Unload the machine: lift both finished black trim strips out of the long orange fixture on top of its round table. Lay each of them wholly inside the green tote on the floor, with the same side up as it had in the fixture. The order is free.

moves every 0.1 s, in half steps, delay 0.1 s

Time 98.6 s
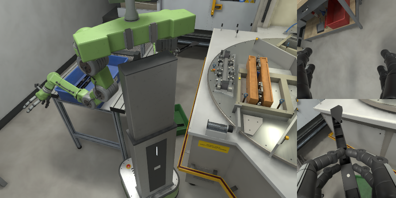C543 R560736658570554546538527411000t518491643i518506642m482519646r482481646e519697552 L306733492434571475528554579126t518574647i518426647m482426647r482574647e414701469

R500540498e500538502 L500542498e498542502
R500546498e500540502 L500548498e500542500
R500548498e500540502 L500550498e500544500
R502546498e500540502 L500546498e500544500
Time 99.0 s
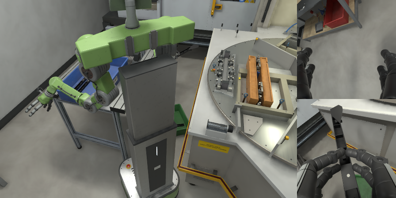C543 R560746658570554546538527411000t518491643i518506642m482519646r482481646e519706552 L306743492434571475528554579126t518574647i518426647m482426647r482574647e414711469

R502542498e500540502 L500542498e500542500
R500538498e500540502 L502542496e500542500
R500538498e500540502 L502540496e500542500
R500538498e500540502 L500540498e498542502
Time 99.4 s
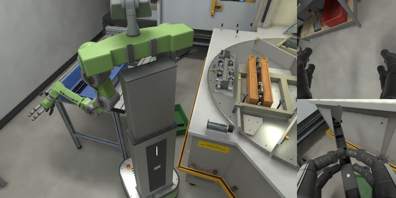C543 R560754658570554546538527411000t518491643i518506642m482519646r482481646e519713552 L306752492434571475528554579126t518574647i518426647m482426647r482574647e414718469

R500540498e500540502 L500540498e498540502
R500538498e500542502 L500540498e498540502
R500538498e500542500 L500540498e498542502
R500542498e500542502 L500544498e498544502
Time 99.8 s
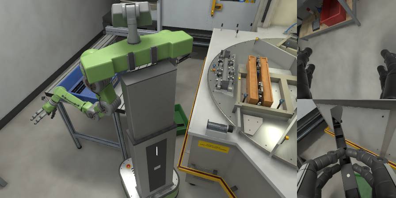C543 R560763658570554546538527411000t518491643i518506642m482519646r482481646e519722552 L306761492434571475528554579126t518574647i518426647m482426647r482574647e414727469

R500540498e500542502 L500542498e498544502
R500540498e500542502 L500542498e498544502
R500540498e500542500 L500540498e498542502
R500542498e500542500 L500544498e498542502
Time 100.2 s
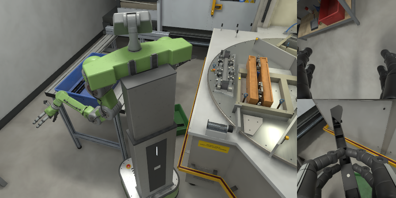C543 R560772658570554546538527411000t518491643i518506642m482519646r482481646e519731552 L306770492434571475528554579126t518574647i518426647m482426647r482574647e414736469

R500540498e500542502 L502542498e498542502
R500542498e500542502 L500542498e500544502
R500540498e500542502 L500542500e498544502
R500542498e500542500 L500544498e498544502
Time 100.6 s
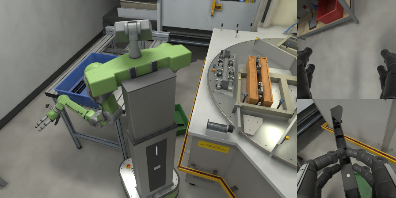C543 R560782658570554546538527411000t518491643i518506642m482519646r482481646e519741552 L306780492434571475528554579126t518574647i518426647m482426647r482574647e414745469

R500540498e500542500 L500542498e500542502
R502542498e500542502 L500542498e500542500
R502540498e500542502 L502540498e498544502
R500542498e500542500 L502542498e500544502
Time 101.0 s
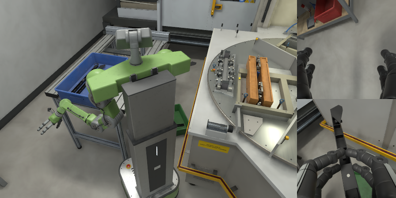C543 R560793658570554546538527411000t518491643i518506642m482519646r482481646e519752552 L306790492434571475528554579126t518574647i518426647m482426647r482574647e414757469

R500542498e500542500 L500542500e498542502
R500542498e500542502 L500544498e498544502
R500542498e500542502 L500544498e498544502
R500540498e500542500 L500542498e498542502
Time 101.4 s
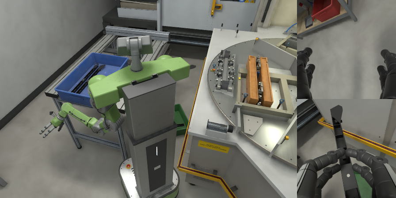C543 R560802658570554546538527411000t518491643i518506642m482519646r482481646e519762552 L306800492434571475528554579126t518574647i518426647m482426647r482574647e414767469

R500538498e500542500 L500540498e498542502
R500540498e500542502 L500542498e500544502
R500542498e500542502 L500544498e500544502
R500542498e500542502 L500542500e500542502
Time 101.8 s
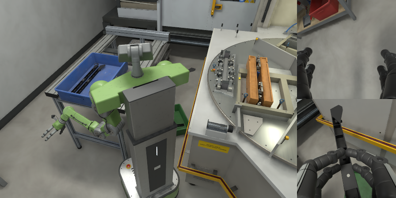C543 R560810658570554546538527411000t518491643i518506642m482519646r482481646e519769552 L306808492434571475528554579126t518574647i518426647m482426647r482574647e414774469

R500538498e500540502 L500540500e498542502
R500536500e500540502 L502538498e500540500
R500540498e500542502 L502540498e500542500
R500540498e500542500 L500542498e498544502
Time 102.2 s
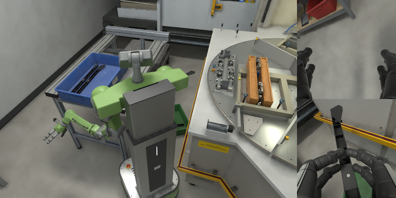C543 R560820658570554546538527411000t518491643i518506642m482519646r482481646e519780552 L306818492434571475528554579126t518574647i518426647m482426647r482574647e414785469

R500538498e500540500 L500538498e498542502
R500532498e500540500 L500534498e498538502
R500526498e500538500 L500528498e498536502
R500518498e500526502 L500520498e498526502
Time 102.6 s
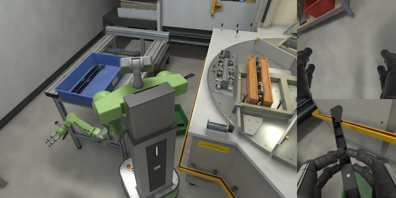C543 R560828658570554546538527411000t518491643i518506642m482519646r482481646e519789552 L306826492434571475528554579126t518574647i518426647m482426647r482574647e414794469

R500512500e500514502 L500512500e498514502
L500506500
hold
hold
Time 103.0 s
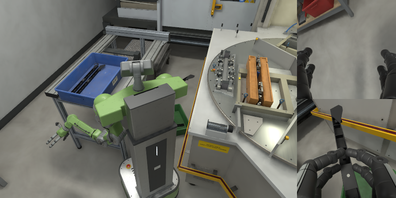C543 R560831658570554546538527411000t518491643i518506642m482519646r482481646e519791552 L306828492434571475528554579126t518574647i518426647m482426647r482574647e413796469

hold
R500500498
R500504498 L500504498
R500508498e500510500 L500510498e500512500
R500514498e500518500 L500518498e500520500
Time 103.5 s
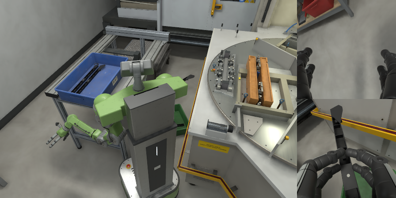C543 R560831658570554546538527411000t518491643i518506642m482519646r482481646e519791552 L306829492434571475528554579126t518574647i518426647m482426647r482574647e414795469

R500522498e500526500 L502524498e500526502
R500528500e500528502 L500528500e500530502
R500534500e500534502 L500534500e498536502
R500538498e500538502 L500540498e500540500
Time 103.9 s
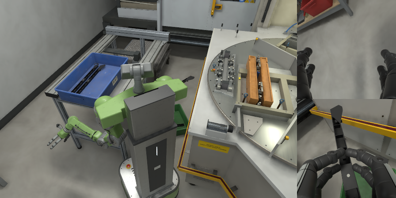C543 R560836658570554546538527411000t518491643i518506642m482519646r482481646e519796552 L306834492434571475528554579126t518574647i518426647m482426647r482574647e414801469

R500546498e500540500 L502548498e500542500
R500548498e500540502 L500550498e500542500
R500544498e500540502 L500546500e500542500
R500538498e500540500 L500538500e500540500
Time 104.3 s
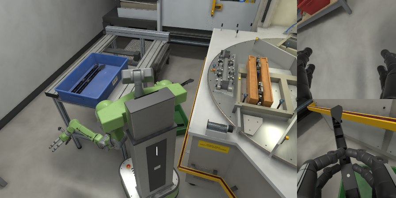C543 R560846658570554546538527411000t518491643i518506642m482519646r482481646e519805552 L306844492434571475528554579126t518574647i518426647m482426647r482574647e414810469

R500540498e500540502 L500540498e500540500
R502540500e500540502 L500542498e500540500
R502540500e500540502 L500542498e500542500
R500536498e500540500 L500536500e498542502
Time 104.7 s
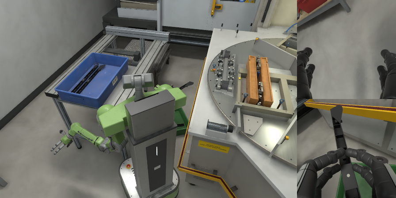C543 R560855658570554546538527411000t518491643i518506642m482519646r482481646e519814552 L306853492434571475528554579126t518574647i518426647m482426647r482574647e414818469

R500538498e500540500 L500538500e498540502
R500538498e500540500 L500538498e500540500
R500540498e500540500 L502542498e500540500
R500538498e500540500 L500540500e500540500
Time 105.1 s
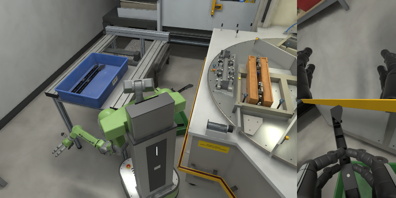C543 R561865658570554546538527411000t518491643i518506642m482519646r482481646e519825552 L306863492434571475528554579126t518574647i518426647m482426647r482574647e414830469

R500536500e500538502 L500538500e498540502
R500538500e500538502 L500538498e498540500
R500538500e500538502 L500538498e500540500
R500538498e500540500 L500540498e500540500
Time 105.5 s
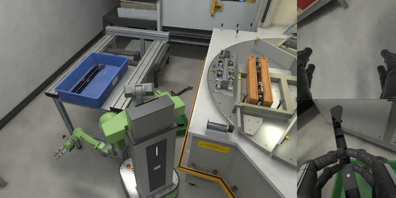C543 R560873658570554546538527411000t518491643i518506642m482519646r482481646e519831552 L306870492434571475528554579126t518574647i518426647m482426647r482574647e414836469

R500536498e500540500 L500538500e498540502
R500538498e500540500 L500538500e500540500
R500538500e500540502 L500538500e500540500
R500538500e500540502 L500540498e500542500
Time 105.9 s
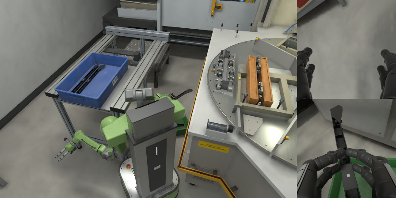C543 R560881658570554546538527411000t518491643i518506642m482519646r482481646e519840552 L306879492434571475528554579126t518574647i518426647m482426647r482574647e414845469

R500540500e500540500 L500542498e500542500
R500540498e500540500 L500542500e500542500
R500538498e500540500 L502540500e500540500
R500536498e500540500 L500538500e500540500
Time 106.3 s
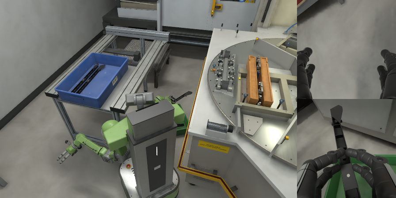C543 R560890658570554546538527411000t518491643i518506642m482519646r482481646e519849552 L306888492434571475528554579126t518574647i518426647m482426647r482574647e414854469

R500536500e500540500 L500538498e500540500
R500540500e500540502 L500540498e500540500
R500542500e500540500 L500542500e500540500
R500538498e500540500 L500540500e498542502
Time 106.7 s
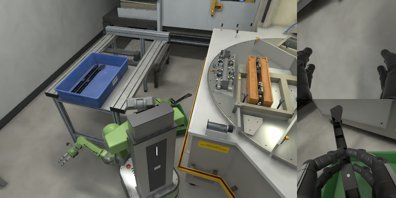C543 R560900658570554546538527411000t518491643i518506642m482519646r482481646e519860552 L306898492434571475528554579126t518574647i518426647m482426647r482574647e414865469

R500536498e500540500 L500538500e500540500
R500538500e500540500 L500540498e500540500
R500538500e500540500 L500540498e500542500
R500540500e500540500 L500540500e500542500
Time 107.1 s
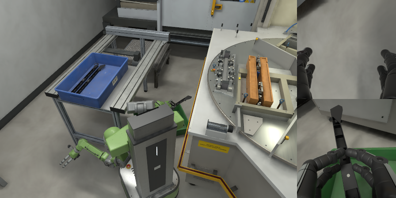C543 R560908658570554546538527411000t518491643i518506642m482519646r482481646e519866552 L306905492434571475528554579126t518574647i518426647m482426647r482574647e414871469

R500538498e500540500 L500538500e500540500
R500536498e500540500 L500538500e500540500
R500538500e500540500 L500538500e500540500
R500540500e500540500 L500540500e500540500
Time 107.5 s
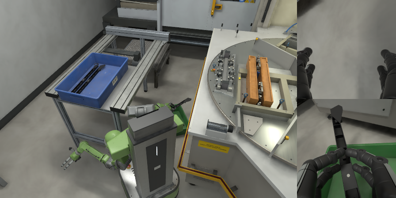C543 R560917658570554546538527411000t518491643i518506642m482519646r482481646e519877552 L306915492434571475528554579126t518574647i518426647m482426647r482574647e414882469

R500538500e500540500 L502540498e500540500
R500536500e500540500 L500538498e500540500
R500534498e500540500 L500534500e498540500
R500528498e500538498 L500528500e498538502
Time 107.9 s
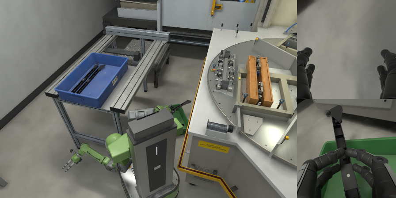C543 R560925658570554546538527411000t518491643i518506642m482519646r482481646e519884552 L306923492434571475528554579126t518574647i518426647m482426647r482574647e414889469

R500522500e500532500 L500524500e498530502
R500514500e500520500 L500518500e500520500
R500506500e500510500 L500510500e500510500
hold
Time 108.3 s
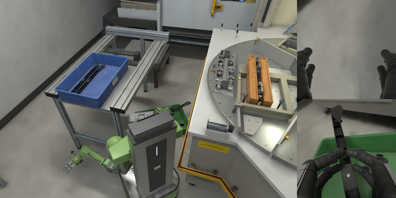C543 R560930658570554546538527411000t518491643i518506642m482519646r482481646e519891552 L306928492434571475528554579126t518574647i518426647m482426647r482574647e413895469

hold
hold
hold
R486500481498504500500
R471500462496510502500
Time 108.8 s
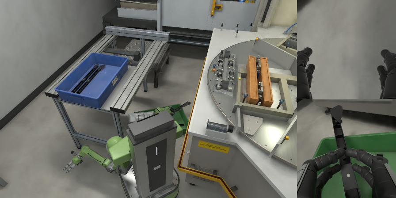C543 R560931658570554546538527411000t518491643i518506642m482519646r482481646e519891552 L306928492434571475528554579126t518574647i518426647m482426647r482574647e413895470

R460498447494516502500
R453496438492518501500
R446500425488522501500
R441500417488524501500
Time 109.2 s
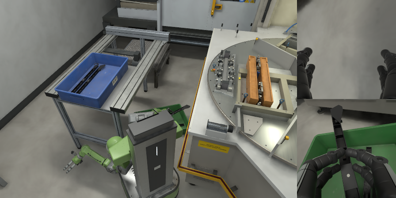C543 R552930647574556537529524407000t518491643i518506642m482519646r482481646e516894548 L306928492434571475528554579126t518574647i518426647m482426647r482574647e413895470

R439500417488526503500
R438502419488526503500
R444512423488524503500
R451528432490522503500
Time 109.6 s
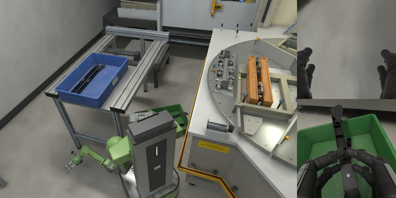C543 R538931627578560518510515402000t518491643i518506642m482519646r482481646e509896542 L306928492434571475528554579126t518574647i518426647m482426647r482574647e413896470

R464548449492518503500
R477562466494512503500
R489570483
R497570494
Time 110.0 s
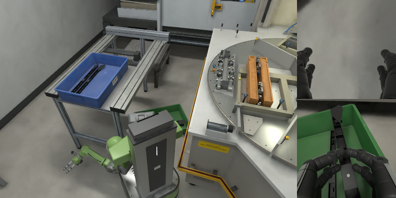C543 R531940618578562507500511401000t518491643i518506642m482519646r482481646e508896541 L306929492434571475528554579126t518574647i518426647m482426647r482574647e413896470

R498564498
R500558500
R500552500
R500546500
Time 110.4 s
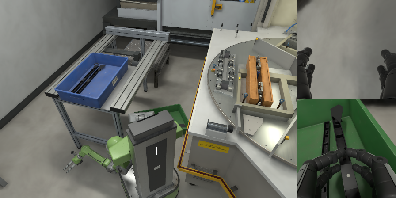C543 R531956617578562506499510400000t518491643i518506642m482519646r482481646e506895545 L306929492434571475528554579126t518574647i518426647m482426647r482574647e413896470

R500540500
R500536500
R500530500
R498522500
